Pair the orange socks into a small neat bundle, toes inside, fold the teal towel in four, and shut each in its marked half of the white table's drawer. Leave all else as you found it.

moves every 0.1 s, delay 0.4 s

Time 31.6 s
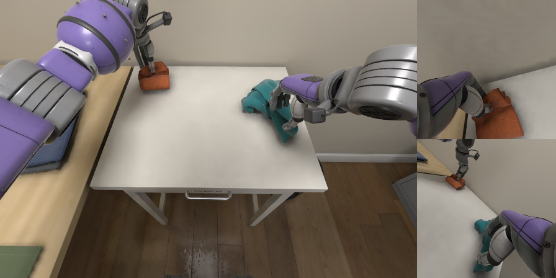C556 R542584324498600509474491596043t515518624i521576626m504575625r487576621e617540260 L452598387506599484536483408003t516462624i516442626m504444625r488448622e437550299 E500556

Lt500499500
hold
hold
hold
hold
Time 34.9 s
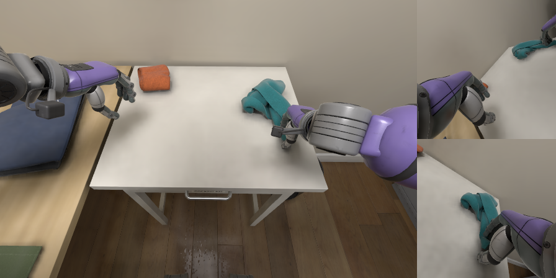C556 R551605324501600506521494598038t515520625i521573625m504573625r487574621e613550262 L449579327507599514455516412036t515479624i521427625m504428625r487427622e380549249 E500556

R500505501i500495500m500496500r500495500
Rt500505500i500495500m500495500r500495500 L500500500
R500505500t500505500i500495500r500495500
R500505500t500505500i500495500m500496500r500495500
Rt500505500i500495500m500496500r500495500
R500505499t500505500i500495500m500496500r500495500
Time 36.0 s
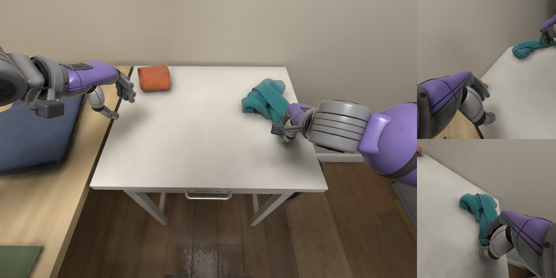C556 R551605325501600507521493598018t515532625i521566626m504565625r487561621e613550263 L449579327507599514455516412036t515479624i521427625m504428625r487427622e380549249 E500556

R500506499t499506499m500494499r500495500
Rm500499500r500495500
R501505499t501509497i500494499m500497499r500503500
R500503499t502523491i500486496m500493497r500504500
R500499500500499500500t504532483i499480492m501489495
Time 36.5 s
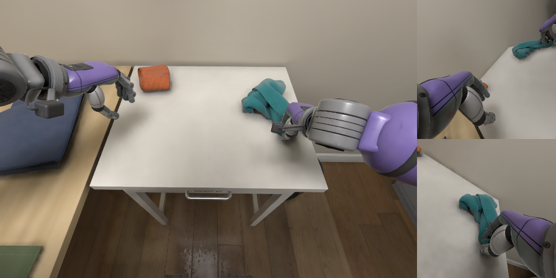C556 R551605326501600507521493598010t515537625i521563626m504560626r487552622e613550263 L449579327507599514455516412036t515479624i521427625m504428625r487427622e380549249 E500556

R498486503502498500500t504532482i499479491m501489495
R495466507505496499500t504531483
R493452510507494499500e502481506
R492448512508493499500
R489451514508494499500
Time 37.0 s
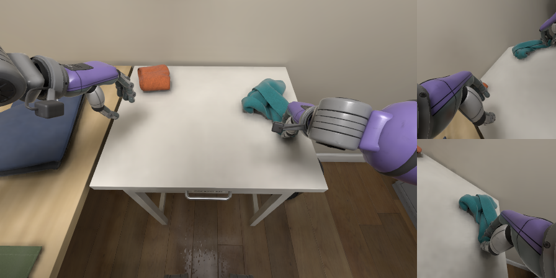C556 R551604326501600507520493598002t516543623i520561626m504558625r487554622e613550263 L449579327507599514455516412036t515479624i521427625m504428625r487427622e380549249 E500556

R486452516509494499500
R484453518509494500500
R483455519509494500500
R483455520510494500500e491487516
R482454519510493500500t503529484e492485515
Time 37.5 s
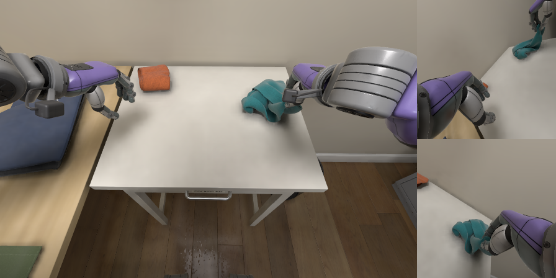C556 R547582332501598519510481598001t516544623i520562626m504558625r487554622e613543266 L449579327507599514455516412036t515479624i521427625m504428625r487427622e380549249 E500556

R482455519510493500500e489487516
R482456519510494500500e488488516
R480456520510494500500e486487517
R479458520509494501500
R478459520509494501500
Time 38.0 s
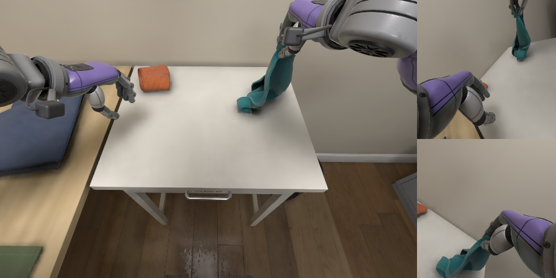C556 R537554344498593538497462593001t517544623i520562626m504558625r487554622e608536274 L449579327507599514455516412036t515479624i521427625m504428625r487427622e380549249 E500556

R477459521509494501500
R475459522509494502500
R473461522509494502500e478486517
R473462522509495502500e478487516
R473461522509495502500e477488515
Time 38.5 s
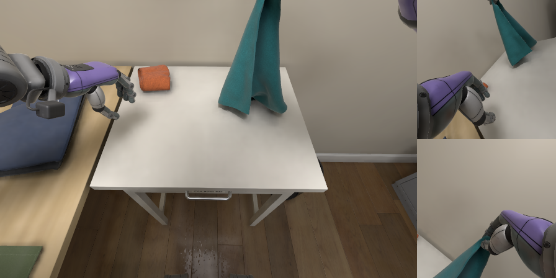C556 R526530355493585552487447584001t517545623i520563626m504558625r487554622e600530284 L449580327507599514455516412036t515479624i521427625m504428625r487427622e380549249 E500556

R479471517507495501500e481490511
R490486508e493496504
R498497502502500501500e500499500
Re500501500
hold
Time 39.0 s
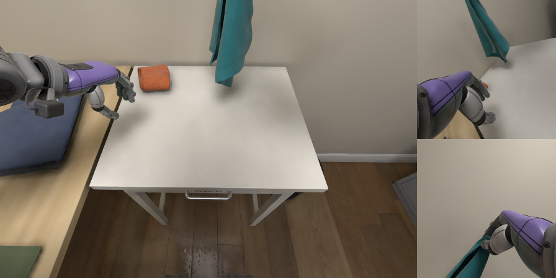C556 R511509368484576563481435573000t517545623i520563626m504558625r487554622e588523293 L449579327507599514455516412036t515479624i521427625m504428625r487427622e380549249 E500556

hold
hold
hold
hold
hold
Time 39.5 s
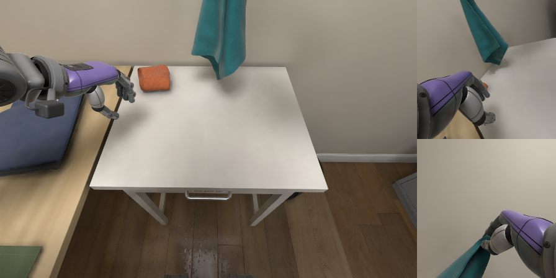C556 R510507369483574565481433572000t517545623i520563626m504558625r487554622e586521294 L449579327507599514455516412036t515479624i521427625m504428625r487427622e380549249 E500556

hold
hold
hold
hold
hold
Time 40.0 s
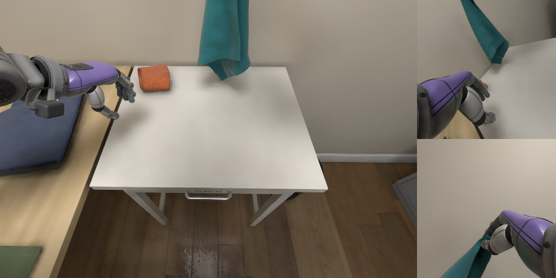C556 R510507369483574565481433572000t517545623i520563626m504558625r487554622e586521294 L449579327507599514455516412036t515479624i521427625m504428625r487427622e380549249 E500556

hold
hold
hold
hold
hold
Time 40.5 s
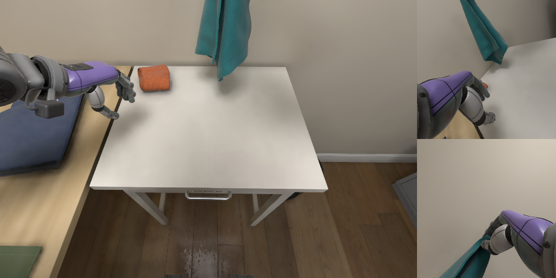C556 R510507369483574565481433572000t517545623i520563626m504558625r487554622e586521294 L449579327507599514455516412036t515479624i521427625m504428625r487427622e380549249 E500556

hold
hold
hold
hold
hold
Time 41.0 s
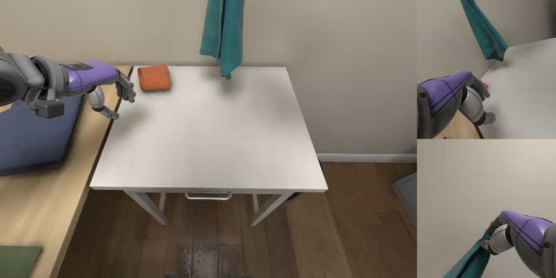C556 R510507369483574565481433572000t517545623i520563626m504558625r487554622e586521294 L449579327507599514455516412036t515479624i521427625m504428625r487427622e380549249 E500556

hold
hold
hold
hold
hold
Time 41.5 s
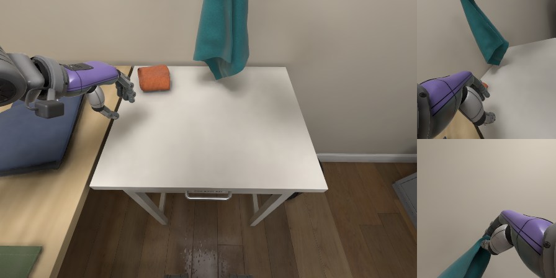C556 R510507369483574565481433572000t517545623i520563626m504558625r487554622e586521294 L449579327507599514455516412036t515479624i521427625m504428625r487427622e380549249 E500556

hold
hold
hold
hold
hold
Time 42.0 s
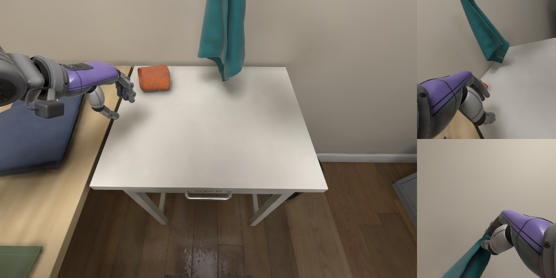C556 R510507369483574565481433572000t517545623i520563626m504558625r487554622e586521294 L449579327507599514455516412036t515479624i521427625m504428625r487427622e380549249 E500556

hold
hold
hold
hold
hold
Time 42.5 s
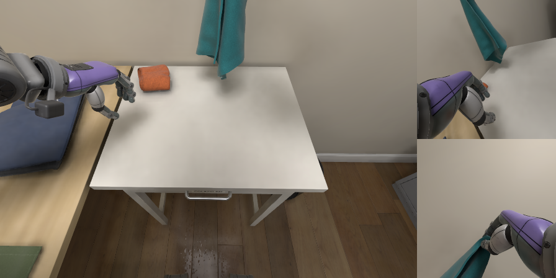C556 R510507369483574565481433572000t517545623i520563626m504558625r487554622e586521294 L449579327507599514455516412036t515479624i521427625m504428625r487427622e380549249 E500556

hold
hold
hold
hold
hold
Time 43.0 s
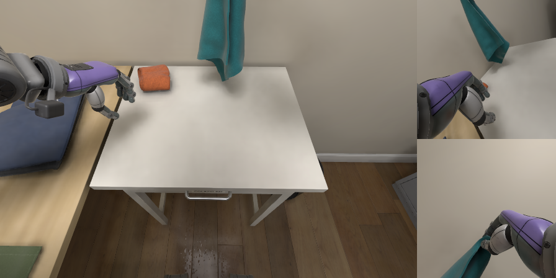C556 R510507369483574565481433572000t517545623i520563626m504558625r487554622e586521294 L449579327507599514455516412036t515479624i521427625m504428625r487427622e380549249 E500556

hold
hold
hold
hold
hold
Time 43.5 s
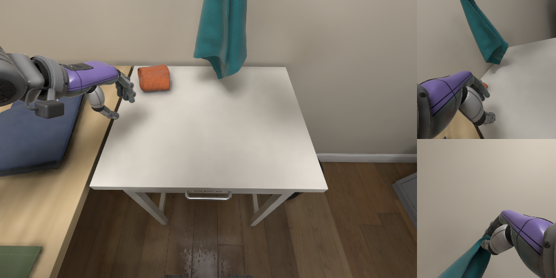C556 R510507369483574565481433572000t517545623i520563626m504558625r487554622e586521294 L449579327507599514455516412036t515479624i521427625m504428625r487427622e380549249 E500556

hold
hold
hold
hold
hold
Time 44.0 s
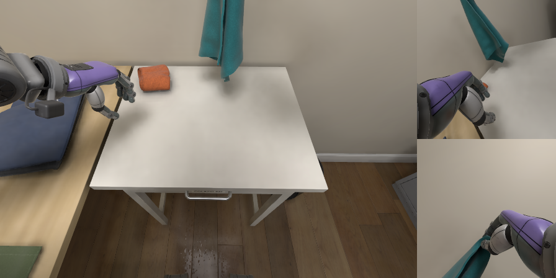C556 R510507369483574565481433572000t517545623i520563626m504558625r487554622e586521294 L449579327507599514455516412036t515479624i521427625m504428625r487427622e380549249 E500556

R502502497
R508513485499500500500
R515525473498500500500
R520531468497500499500
R521532468497500499500
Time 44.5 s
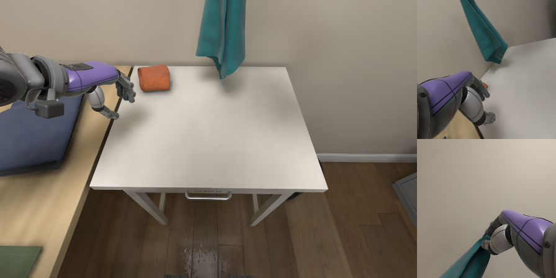C556 R510507369483574565481433572000t517545623i520563626m504558625r487554622e586521294 L449579327507599514455516412036t515479624i521427625m504428625r487427622e380549249 E500556

R523532473497500499500e529512475
R526532479497500499500e531511471
R530533487496500499500e529510469
R533534493496500499500
R536533499496500499500
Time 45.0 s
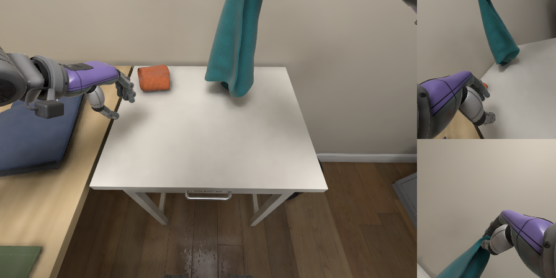C556 R517519356484576563480435574000t517545623i520563626m504558625r487554622e597528287 L449579327507599514455516412036t515479624i521427625m504428625r487427622e380549249 E500556

R537531502496500499500
R539531506496500499500
R539530508495500499500
R538529510495500499500
R539530511495500499500
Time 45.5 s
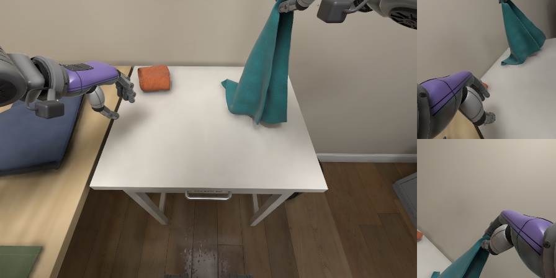C556 R534537349485580558479440577000t517545623i520563626m504558625r487554622e612534270 L449579327507599514455516412036t515479624i521427625m504428625r487427622e380549249 E500556

R537530512495500499500
R534531514495500499500
R532534516495500498500
R530536517496500498500e499502502
R528536518496500499500
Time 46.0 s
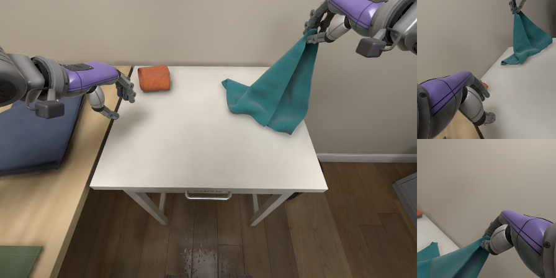C556 R557556354487586550478448583000t517545623i520563626m504558625r487554622e620535255 L449579327507599514455516412036t515479624i521427625m504428625r487427622e380549249 E500556

R526534517496501499500
R516521510
R505507503499500500500
hold
R500499500
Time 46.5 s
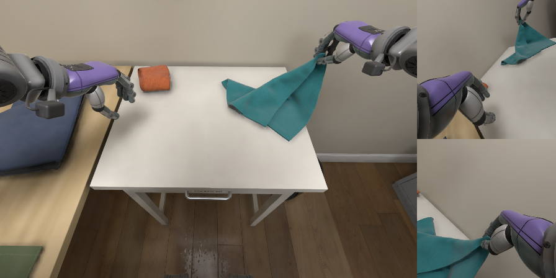C556 R574575363488590542476456587000t517545623i520563626m504558625r487554622e620537255 L449579327507599514455516412036t515479624i521427625m504428625r487427622e380549249 E500556

hold
hold
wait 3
L518504503499493500500t500502500i500498500m500497500r500497500
L537507505499486500500t500505500i500495500m500494500r500495500
L546507506499483500500m500495500r500495500
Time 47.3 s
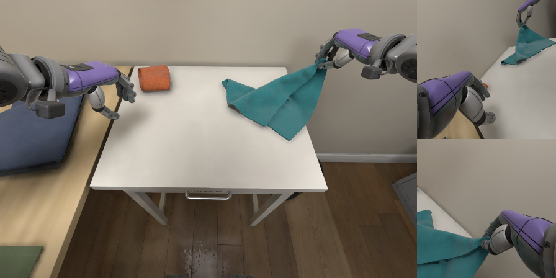C556 R577578364489591541477458587000t517545623i520562626m504558625r487554622e619538256 L449579327507599514455516412036t515479624i521427625m504428625r487427622e380549249 E500556

L545506506500482500500
L545506506500482500500
L545507506499483500500
L546507506499483500500
L545507506500483501500e558511531
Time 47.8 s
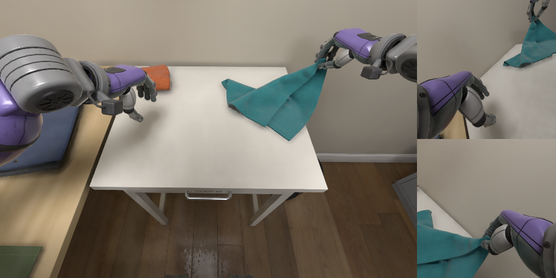C556 R576578364489591541477458588000t517545623i520562626m504558625r487554622e619538256 L464582329505599513473514405046t515483624i521423625m504422625r487422622e390560261 E500556

L545507506500483501500e558507527
L546507506499483500500e560505521
L544507505499483500500e559502515
L545507505499484500500e550482522
L545507505499484500500e540458531
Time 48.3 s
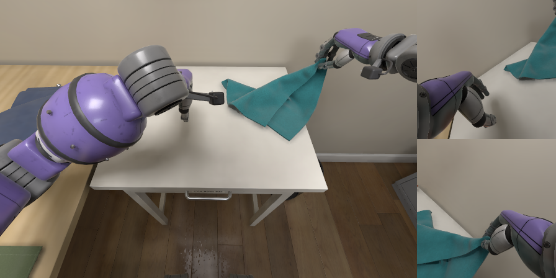C556 R577578364489591541477458587000t517545623i520562626m504558625r487554622e619538256 L488586332500599513505513401046t515484624i521423625m504422625r487422622e420573281 E500556

L543506507500483500500e542452528
L543507507500483500500e550462516
L542508505499484499500e553472505
L538513504499488499500e548479498
L533519504500492500500e542485494
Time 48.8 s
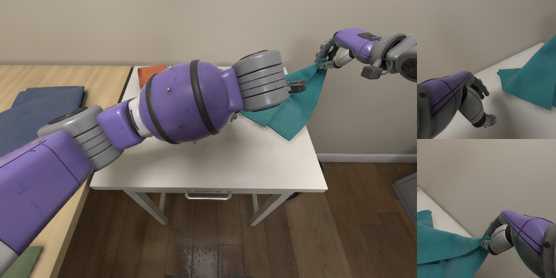C556 R577578364489591541477458587000t517545623i520562626m504558625r487554622e619538256 L510590335496599511533511406046t515484624i521423625m504422625r487422622e449565294 E500556

L525523504e531493492
L519524503500499499500e522501491
L510522502e512506493
L504519501
L501510500
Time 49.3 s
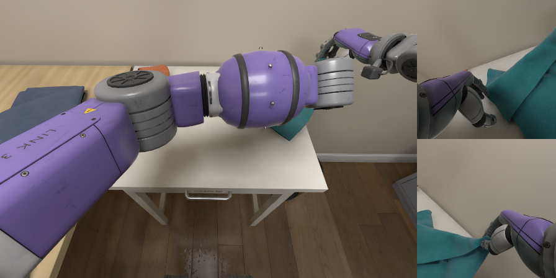C556 R577578364489591541477458588000t517545623i520562626m504558625r487554622e619538256 L533597338493599509557511418046t515484624i521423625m504422625r487422622e475550297 E500556

hold
hold
Lt502502501
Lt502498501i500503500m500503500r500503500
L498505501t501495500i500505500m500505500r500505500
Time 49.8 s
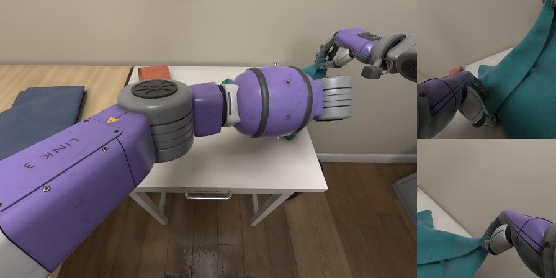C556 R577578364489591541477457587000t517545623i520562626m504558625r487554622e619538256 L537605339494599508557510418045t514483624i521422625m504422625r487422622e482551294 E500556

L498505503i500505500m500505500r500505500
L497505504i500505500m500505500r500505500
L496505504i500505500m500505500r500505500
L496505504i500505500m500505500r500505500
L496505504i500506500m500505500r500505500
L496505504t502494500i500506500m500505500r500505500
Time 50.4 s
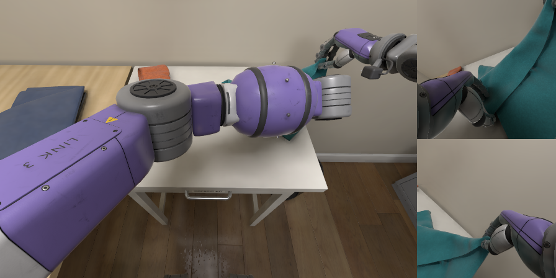C556 R577578364489591541477457587000t517545623i520562626m504558625r487554622e619538256 L537605339495600508557509418041t513482624i521426625m504427625r487427622e482551294 E500556

L496505504t501499500i500506500m500505500r500505500
L496505504i500507500m500505500r500505500
L496505504i500507500m500505500r500505500
L496505503i500507499m500505500r500505500
L496506503i500508499m500506500r500505500
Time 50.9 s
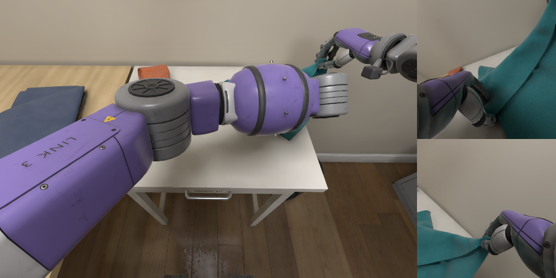C556 R577578364489591541477457587000t517545623i520562626m504558625r487554622e619538256 L536605340495600508557509418033t514482624i521434626m504435625r487435622e481551294 E500556

L496506504i500507499m500506500r500505500
L496506504i500506500m500506500r500505500
L496506503t501495500i500506500m500506500r500505500
L496506503i500506500m500506500r500505500
L497506503i500506499m500505500r500505500
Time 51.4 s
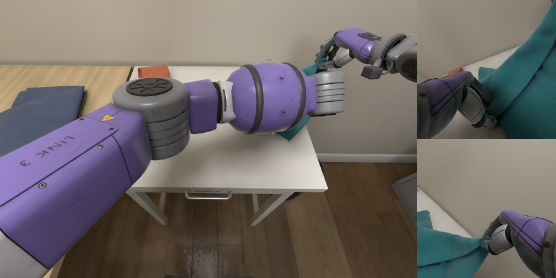C556 R577578364489591541477457587000t517545623i520562626m504558625r487554622e619538256 L535605342495600508557510418028t514486624i521443626m504444626r487443622e481551294 E500556

L497506503t502479497i499508496m500504497r500505500
Lt503464492i498515493m501507495
R499500500 L497505501501501501500t505458486i498518491m501509494
R497497497500499500500 L496499499501503501500t504468488m501508496
R494495494499498499500 L494494499501507501500t504468487i498516491m500508496
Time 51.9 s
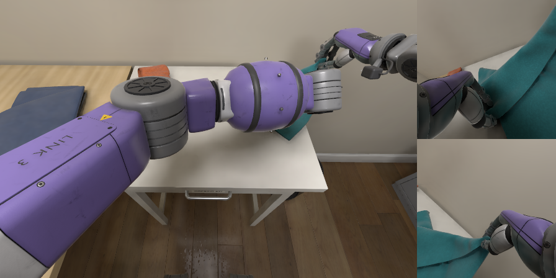C556 R577578364489591541477457587000t517545623i520562626m504558625r487554622e619538256 L535605343495600508557509418020t514487625i521452625m504452626r487451622e480551295 E500556

R490492490499497499500 L490485498501512501500t504467487
R487489487498496499500 L487477496502515501500t504466486
R486487485498496499500 L485473496502517501500
R486487484498496499500 L486474496502517501500m499508496e465483511
R485487484498495500500 L486474496502518501500
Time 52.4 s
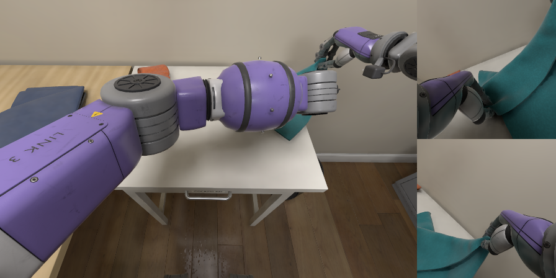C556 R575576362489591540474458587000t517545623i520562626m504557625r487554622e619537255 L532603343495599510550511414000t515471623i520456623m505456623r487453622e476551296 E500556

R485486484498495500500 L486474496502518501500
R484486484498496499500 L484473495502517501500
R484486483498496499500m500491496 L481473494502517500500
R483486482498495499500 L477473493501517500500e457483499
R482484482497494499500 L473472491501517500500e454480496
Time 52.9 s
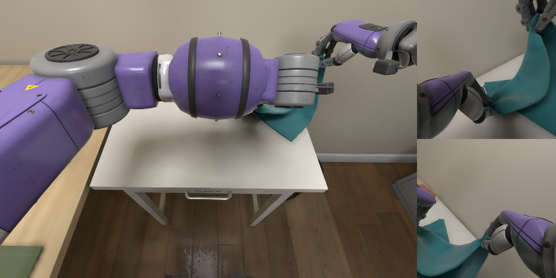C556 R567570354487592536467461586000t518545623i520562626m504557625r487554622e621534252 L525589341497599516520516403000t516469623i521455624m505456624r487453622e458544302 E500556

R482483481497494499500 L468470489501517500500
R481483480497494499500 L465470487501516500500
R479481478497494499500 L461468486502516499500
R479481478497493499500 L459469486501516499500t503468486e442483472
R479482478497493499500 L459469486501517499500
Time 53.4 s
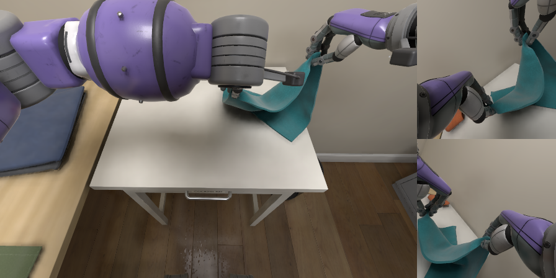C556 R558561344486594532458465584000t518545623i520562626m504557625r487554622e622531251 L513574337503598520488520403000t516469623i521454624m504456624r487453622e435535302 E500556

R480482479498494499500e499491504 L461469486501517500500
R480482478497494499500 L460468486501516500500
R480480478497494499500 L461468486501516499500
R483479479498494499500 L468469485500513499500
R488475480498495499500 L477467484500510499500
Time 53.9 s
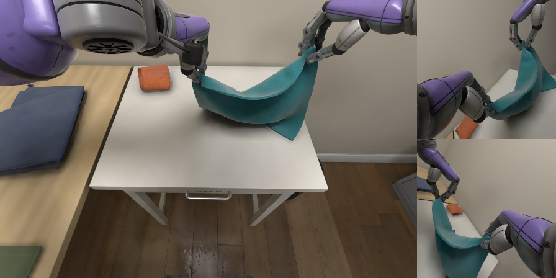C556 R548552333484595526449470580000t518545623i520562626m504557625r487554622e622529251 L494559330510597522462524411000t517468623i521454624m504456624r487453622e405527289 E500556

R495472481499496500500 L489468484500507500500
R499472483499497500500 L496471485499504500500
R500482489 L499481490499502500500e499489496
R500494497500499500500 L500494497
hold
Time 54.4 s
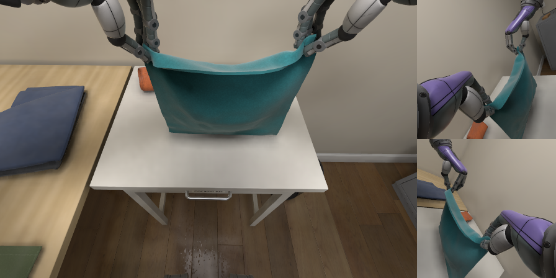C556 R539541321484597521440474576000t518544623i520562626m504556625r487554622e621524254 L477541321516596521441526424000t517468623i521454624m504457624r487453622e386521268 E500556

hold
hold
hold
hold
hold
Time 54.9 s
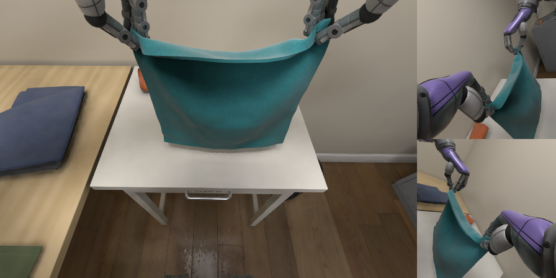C556 R538533316483597520438474574000t519544623i519562626m504556625r487554622e621522254 L476534317517597520438526426000t517468623i521454624m504457624r487453622e385517266 E500556

hold
hold
hold
hold
hold
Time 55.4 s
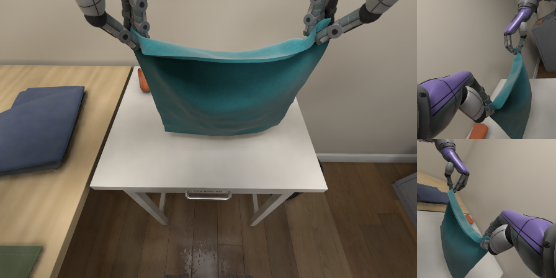C556 R538533317483597520438474574000t519544623i519562626m504556625r487554622e621522254 L476533317517597520438526426000t517468623i521454624m504457624r487453622e385517266 E500556

hold
hold
hold
hold
hold
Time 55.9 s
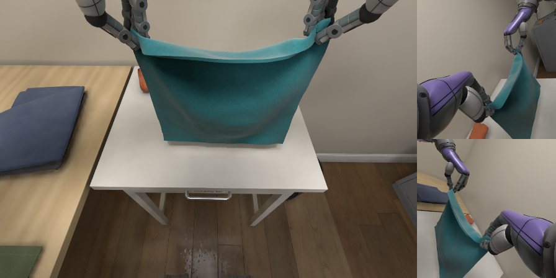C556 R538533317483597520438474574000t519544623i519562626m504556625r487554622e621522254 L476534317517597520438526426000t517468623i521454624m504457624r487453622e385517266 E500556

hold
hold
hold
hold
hold
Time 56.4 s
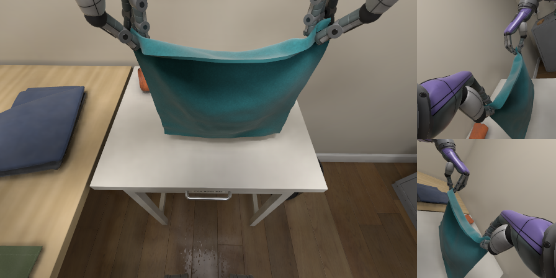C556 R538533317483597520438474574000t519544623i519562626m504556625r487554622e621522254 L476533317517597520438526426000t517468623i521454624m504457624r487453622e385517266 E500556

hold
hold
hold
hold
hold
